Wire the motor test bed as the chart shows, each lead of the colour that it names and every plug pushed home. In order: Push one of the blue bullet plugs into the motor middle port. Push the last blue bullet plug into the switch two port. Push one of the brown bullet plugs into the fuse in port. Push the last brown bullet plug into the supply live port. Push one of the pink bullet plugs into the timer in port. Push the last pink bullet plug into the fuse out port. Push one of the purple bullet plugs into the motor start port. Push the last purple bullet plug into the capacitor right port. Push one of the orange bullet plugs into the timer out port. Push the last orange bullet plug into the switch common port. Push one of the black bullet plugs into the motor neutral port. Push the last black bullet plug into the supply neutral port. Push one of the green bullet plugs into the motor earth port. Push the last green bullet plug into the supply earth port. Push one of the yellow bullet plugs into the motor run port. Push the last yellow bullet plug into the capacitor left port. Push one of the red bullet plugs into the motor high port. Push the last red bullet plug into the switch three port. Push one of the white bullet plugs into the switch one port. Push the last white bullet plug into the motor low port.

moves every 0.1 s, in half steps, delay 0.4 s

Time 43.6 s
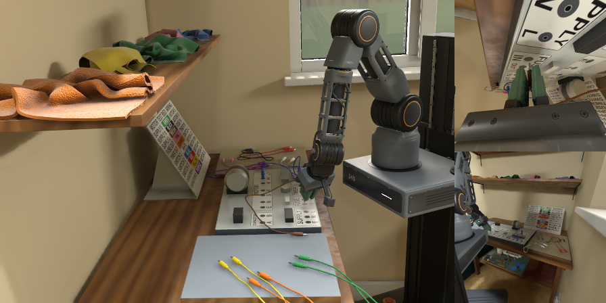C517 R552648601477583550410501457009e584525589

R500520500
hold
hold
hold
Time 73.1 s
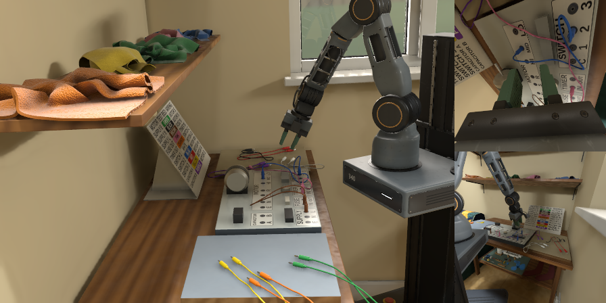C517 R544626666457590510589544484034e605514628

R465494557536498491500
R464496556535498488500
R463498553534498486500
R461498552534500486500
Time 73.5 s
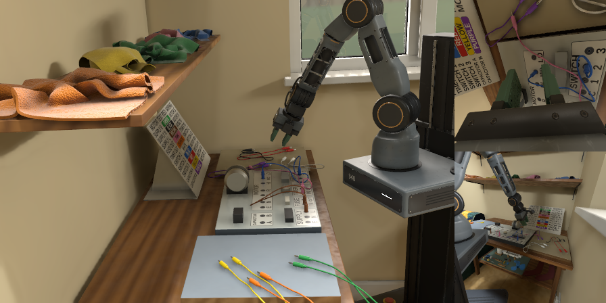C517 R537625678458585532589545498034e600516630

R459502551533500483500
R458508548531500482500
R457520541532500480500
R457534537530502479500
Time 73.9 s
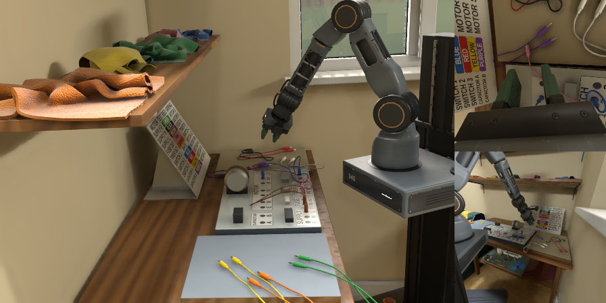C517 R530624690465578552593535510034e593519633

R456556525527502478500
R456574516525502477500
R467580504518502482500
R479576497512502488500
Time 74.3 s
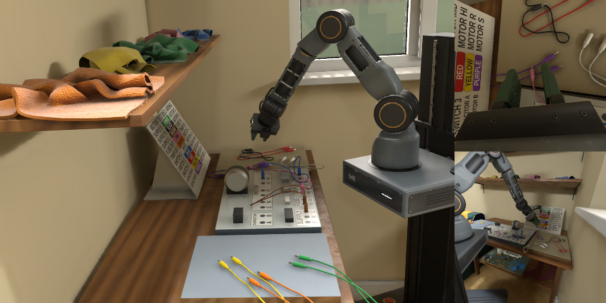C517 R522627699476569569597519515034e582526637

R493558496
R500540496501500498500
R501520498
hold
